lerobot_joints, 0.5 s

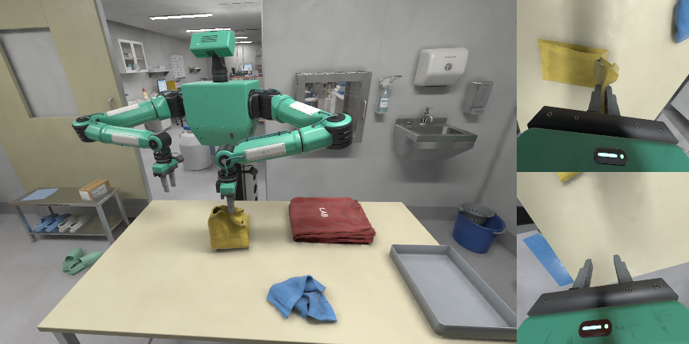R joints 79 43 -96 133 -106 85 -1, 383 -137 201, 0 1 -100, 100 4 0, 41. L joints 83 48 -100 122 78 -80 1, 469 189 192, 1 0 -100, 96 28 1, 8. Torso joints 747. Base. Camera 1143 513 679, -87 -27 -42, -28 96 -4
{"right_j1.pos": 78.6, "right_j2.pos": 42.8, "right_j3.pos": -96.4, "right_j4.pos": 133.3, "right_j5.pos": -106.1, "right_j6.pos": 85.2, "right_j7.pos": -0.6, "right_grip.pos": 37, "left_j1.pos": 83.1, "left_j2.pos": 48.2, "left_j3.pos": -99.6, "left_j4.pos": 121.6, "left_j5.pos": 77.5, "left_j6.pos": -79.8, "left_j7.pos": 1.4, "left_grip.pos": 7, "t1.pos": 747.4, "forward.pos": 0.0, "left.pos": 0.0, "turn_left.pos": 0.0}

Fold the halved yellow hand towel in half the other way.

{"right_j1.pos": 78.6, "right_j2.pos": 42.8, "right_j3.pos": -96.4, "right_j4.pos": 133.3, "right_j5.pos": -106.1, "right_j6.pos": 85.2, "right_j7.pos": -0.6, "right_grip.pos": 37, "left_j1.pos": 83.0, "left_j2.pos": 48.1, "left_j3.pos": -99.6, "left_j4.pos": 122.0, "left_j5.pos": 77.4, "left_j6.pos": -79.9, "left_j7.pos": 1.5, "left_grip.pos": 5, "t1.pos": 747.4, "forward.pos": -0.2, "left.pos": -0.1, "turn_left.pos": 0.0}
